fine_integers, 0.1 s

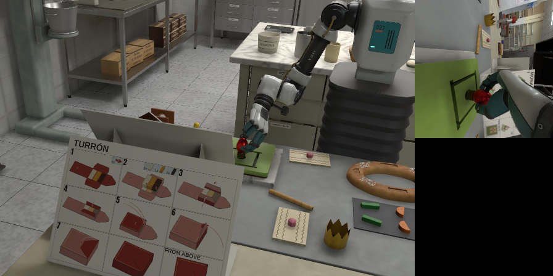R 492 -359 80, 38 -52 -77, 81 59 0, 32, tips 15 23 124, 24 71 125, 6 69 125, -10 43 56, -22 42 51. Base. Camera 1674 -39 730, -83 -31 -46, -38 92 5
49245,-35881,8030,11279,22189,-4050,3237,1510,2251,12442,2353,7052,12539,636,6925,12496,-1013,4329,5582,-2178,4181,5100,0,0,0

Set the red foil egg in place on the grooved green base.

49219,-35840,7566,11351,22297,-3944,1764,1605,3721,12140,2265,6350,12343,623,6381,12321,-1019,4294,5581,-2138,4179,5101,-5,5,0
